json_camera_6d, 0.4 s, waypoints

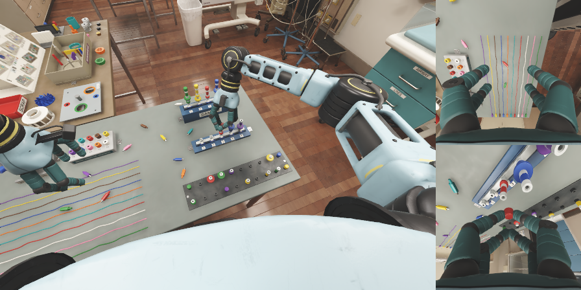R 11 -72 592, -19 80 57, 91 37 -21, 8, tips 19 -11 129, 19 13 130, -19 5 130, -19 -4 130. L -344 56 377, 0 49 87, 35 81 -46, 61, tips 18 38 131, 19 -39 131, -19 -38 131, -19 38 131. Base. Head -10 60. Camera 609, 0 -50 -87
{"right": {"position": [0.011, -0.072, 0.592], "rotation": [0.378, -0.479, 0.792, 0.906, 0.367, -0.210], "gripper": 0.008, "thumb": [0.019, -0.011, 0.129], "index": [0.019, 0.013, 0.130], "middle": [-0.019, 0.005, 0.130], "ring": [-0.019, -0.004, 0.130]}, "left": {"position": [-0.344, 0.056, 0.377], "rotation": [0.936, -0.308, 0.171, 0.352, 0.813, -0.463], "gripper": 0.061, "thumb": [0.018, 0.038, 0.131], "index": [0.019, -0.039, 0.131], "middle": [-0.019, -0.038, 0.131], "ring": [-0.019, 0.038, 0.131]}, "base": [0.000, 0.000, 0.000], "head": [-0.173, 1.050]}

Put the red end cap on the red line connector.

{"right": {"position": [0.007, -0.080, 0.605], "rotation": [0.384, -0.490, 0.783, 0.903, 0.375, -0.208], "gripper": 0.000, "thumb": [0.019, 0.013, 0.115], "index": [0.019, -0.025, 0.104], "middle": [-0.019, -0.030, 0.100], "ring": [-0.019, 0.033, 0.099]}, "left": {"position": [-0.344, 0.057, 0.377], "rotation": [0.936, -0.308, 0.170, 0.352, 0.813, -0.464], "gripper": 0.061, "thumb": [0.018, 0.038, 0.131], "index": [0.019, -0.038, 0.131], "middle": [-0.019, -0.039, 0.131], "ring": [-0.019, 0.038, 0.131]}, "base": [0.000, 0.000, 0.000], "head": [-0.173, 1.050]}
